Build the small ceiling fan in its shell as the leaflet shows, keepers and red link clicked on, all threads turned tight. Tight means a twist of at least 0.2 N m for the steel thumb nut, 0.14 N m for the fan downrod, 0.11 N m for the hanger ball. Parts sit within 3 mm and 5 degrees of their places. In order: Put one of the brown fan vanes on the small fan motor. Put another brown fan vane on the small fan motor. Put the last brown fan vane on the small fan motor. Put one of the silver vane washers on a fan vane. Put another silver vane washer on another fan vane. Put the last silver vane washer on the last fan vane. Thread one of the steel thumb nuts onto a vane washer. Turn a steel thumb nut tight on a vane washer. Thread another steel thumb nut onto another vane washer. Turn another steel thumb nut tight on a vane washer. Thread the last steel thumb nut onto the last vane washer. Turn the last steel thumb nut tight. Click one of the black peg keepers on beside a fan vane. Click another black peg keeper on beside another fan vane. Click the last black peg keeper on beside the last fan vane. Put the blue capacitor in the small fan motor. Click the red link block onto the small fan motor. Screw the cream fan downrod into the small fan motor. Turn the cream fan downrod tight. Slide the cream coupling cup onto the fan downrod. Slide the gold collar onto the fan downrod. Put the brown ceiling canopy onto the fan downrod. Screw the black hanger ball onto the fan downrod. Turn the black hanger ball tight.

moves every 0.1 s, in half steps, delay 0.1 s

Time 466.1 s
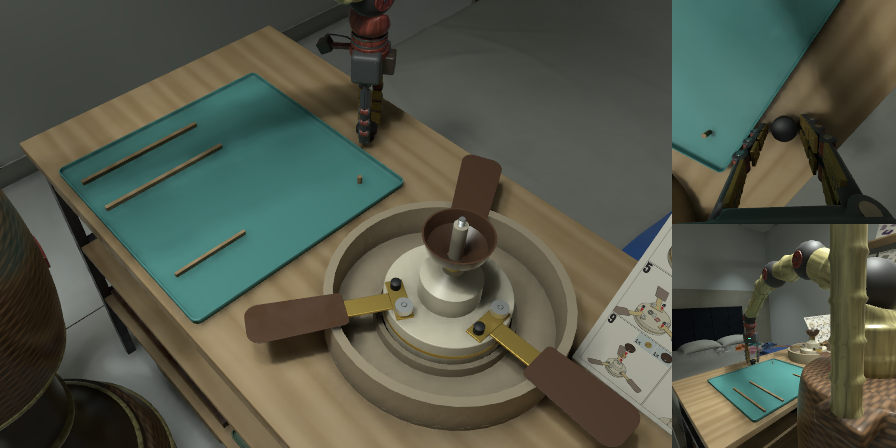C548 R511712503500600500519500598053e431591455

R496496498500500500460
R499496497500500500460
R499496497
hold
R498496499500500500460
R498496499500500500460
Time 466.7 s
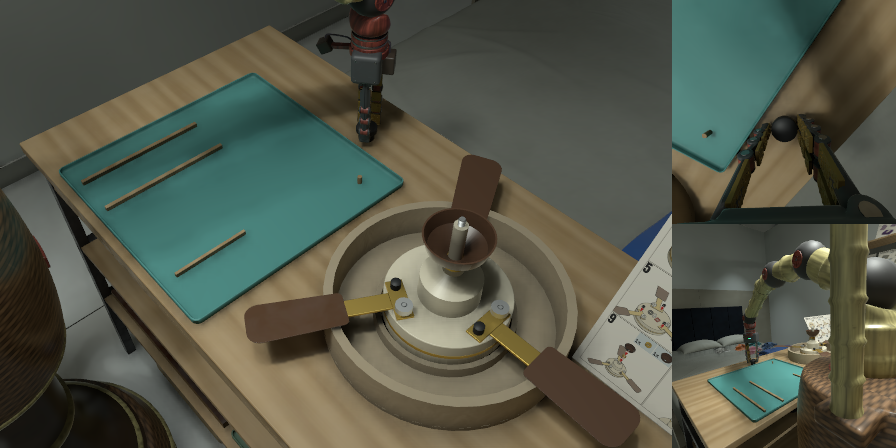C548 R511712503500600500519500598041e431591455

hold
hold
hold
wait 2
R497470497
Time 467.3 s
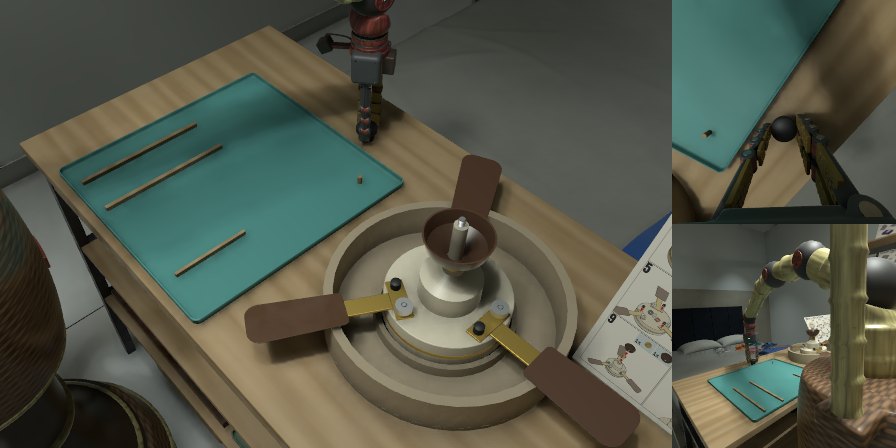C548 R511712503500600500519500598040e431591455

R500442489500494500500
R508410466501474498500
R510402437500450500500
R521406407500426500500
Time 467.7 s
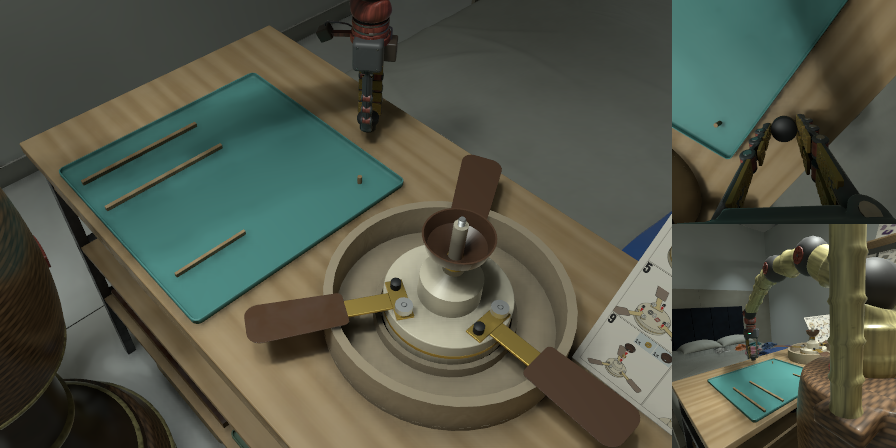C548 R512702501500600500512500599040e430584453

R526424385499410502500
R529440373499400502500
R531442374497398501500
R529440375498398499500
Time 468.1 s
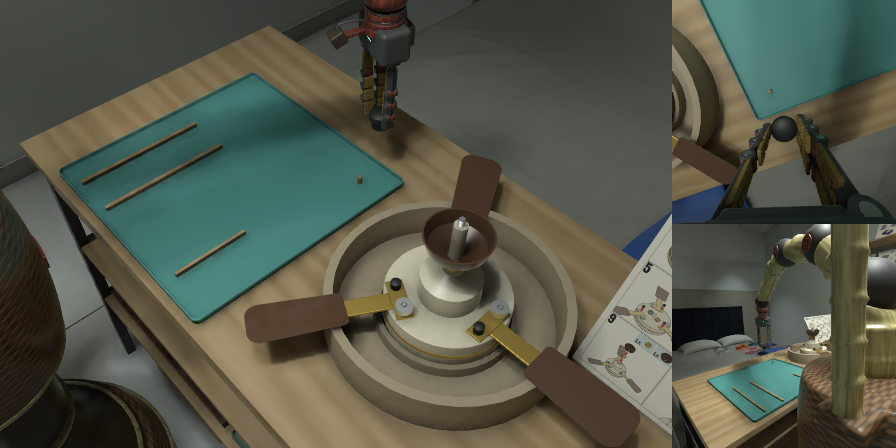C548 R517686479500600501453499588040e429570440

R529438375498398499500
R529438375498398499500
R529438375498398499500
R528440377498398499500
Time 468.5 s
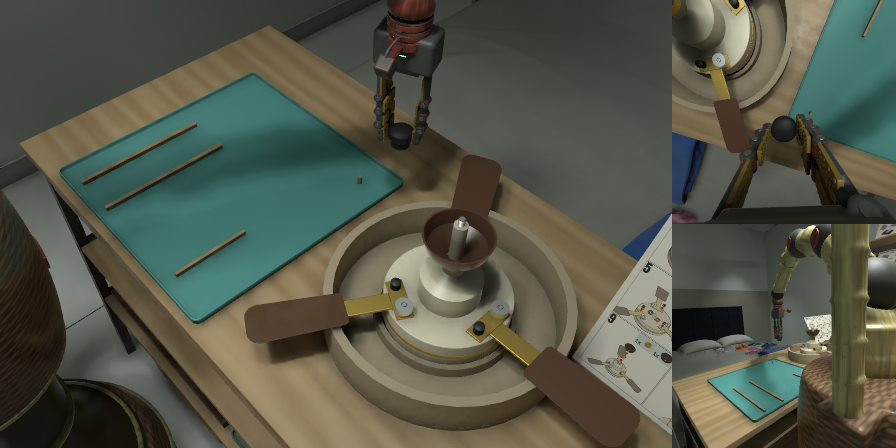C548 R523674454500600501406499535040e430562426

R528440377498396499500
R528440377496396498500
R528440377498398499500
R527438379498398499500
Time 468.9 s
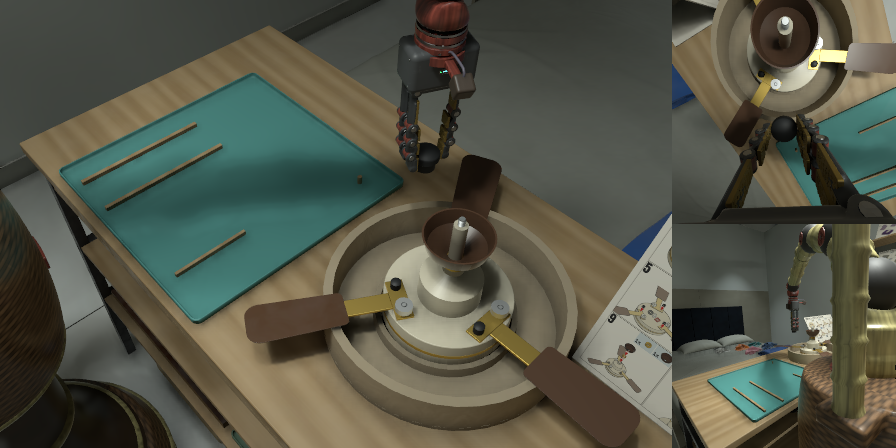C548 R529663428500600500407500463040e431557413

R524444380498400499500
R523454392499410497500
R519474412498426499500
R510500448498454499500
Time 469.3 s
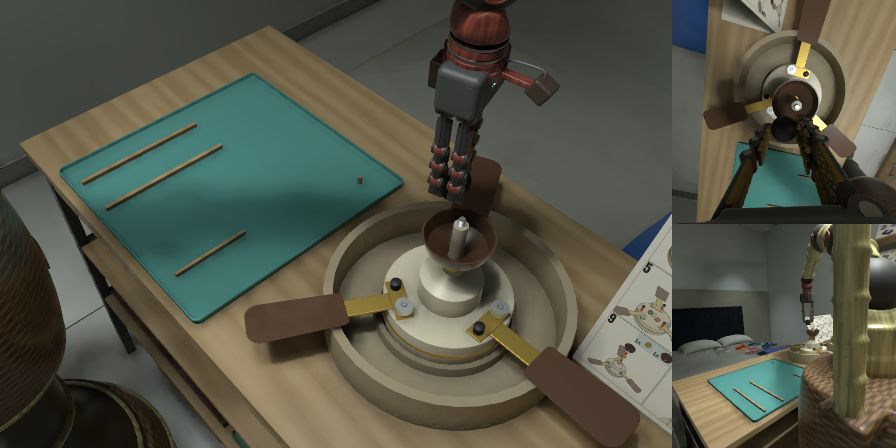C548 R535652403500600500453500412040e432557402

R502522481498480499500
R497518501
hold
R496494500
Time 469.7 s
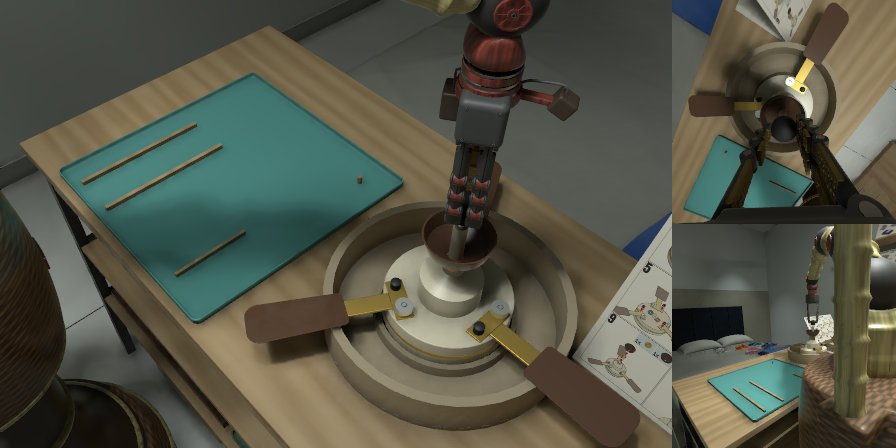C548 R537655396500600500472500404040e434560399

hold
hold
hold
R497498503
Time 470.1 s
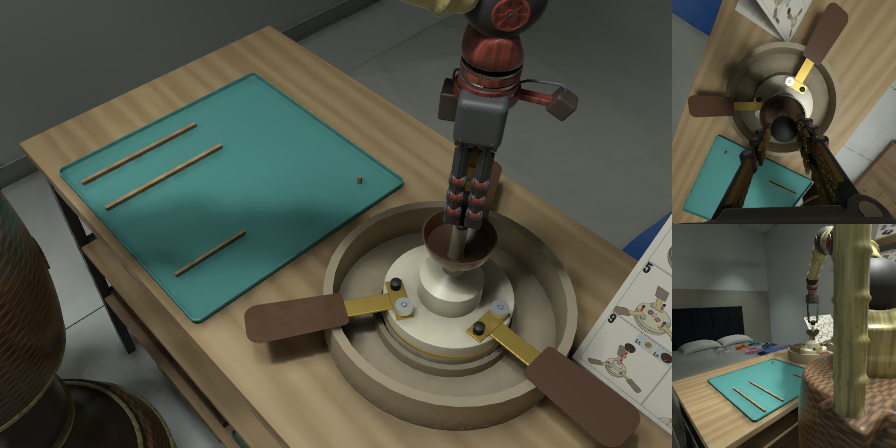C548 R537654396500600500472500404040e434559399

R496496505
hold
hold
hold
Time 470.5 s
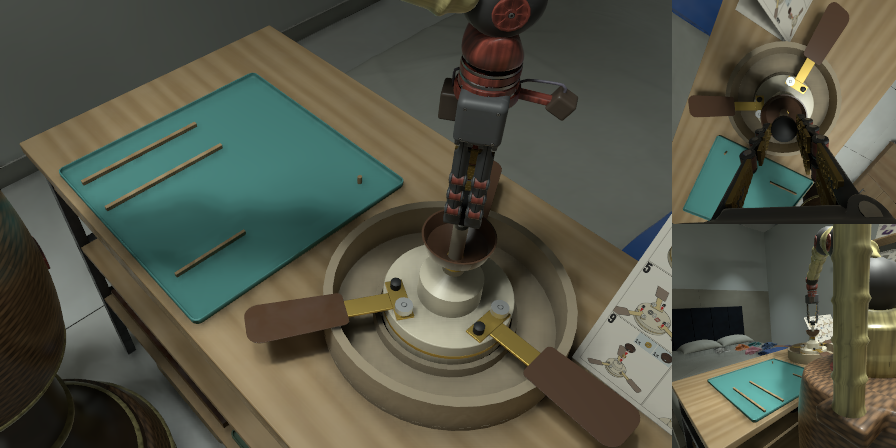C548 R537654397500600500472500404040e434559399

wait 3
R496500500
R496502500
R496504500
R497504501
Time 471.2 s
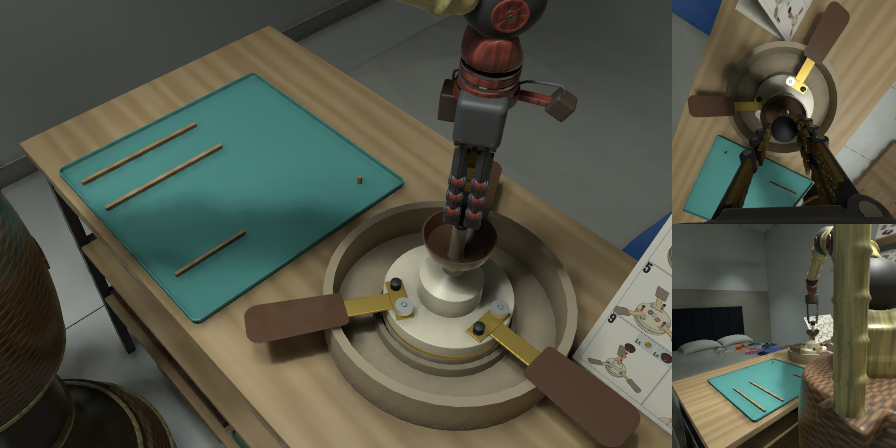C548 R537655397500600500472500404040e434560399

R497506501
R496506500
R496504500
R496502500
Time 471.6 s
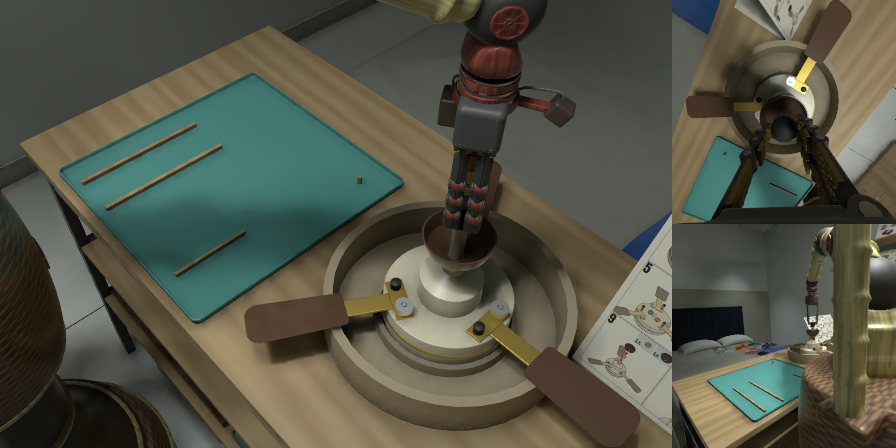C548 R537657397500600500472500404040e434560399

hold
hold
R497500501500548500500
R497498501500598500500
